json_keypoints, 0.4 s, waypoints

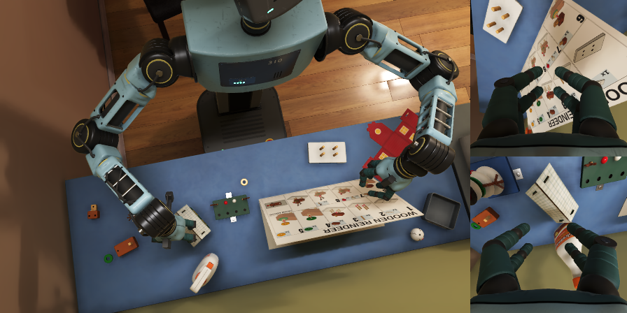R 486 -294 910, 22 3 -97, 15 99 7, 54, tips 18 -35 131, 19 35 131, -19 35 131, -19 -35 131. L 449 266 968, 16 -22 -96, 86 51 3, 17, tips 18 17 131, 19 -16 131, -19 -17 131, -19 16 131. Base. Camera 466 -126 1869, -18 4 -98, 18 98 0
{"right": {"points": [459.8, -297.2, 1026.6, 480.6, -330.1, 907.2, 491.9, -257.0, 912.0], "thumb": [18.5, -35.4, 131.1], "index": [18.6, 35.0, 131.1], "middle": [-18.6, 35.4, 131.1], "ring": [-18.6, -35.1, 131.1]}, "left": {"points": [430.1, 292.4, 1083.6, 465.4, 275.4, 968.6, 433.6, 256.4, 967.7], "thumb": [18.4, 16.8, 130.9], "index": [18.6, -16.4, 131.1], "middle": [-18.6, -16.6, 131.3], "ring": [-18.6, 15.9, 131.1]}, "base": [0.0, 0.0, 0.000]}

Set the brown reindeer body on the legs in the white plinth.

{"right": {"points": [499.6, -371.5, 1008.8, 498.2, -413.5, 890.4, 541.1, -352.6, 891.6], "thumb": [18.5, -35.6, 131.2], "index": [18.6, 35.3, 131.1], "middle": [-18.6, 35.2, 131.1], "ring": [-18.6, -35.4, 131.1]}, "left": {"points": [429.9, 292.4, 1083.5, 465.2, 275.5, 968.6, 433.6, 256.5, 967.6], "index": [18.6, -16.4, 131.4], "middle": [-18.6, -16.7, 131.3], "ring": [-18.6, 16.9, 131.2]}}
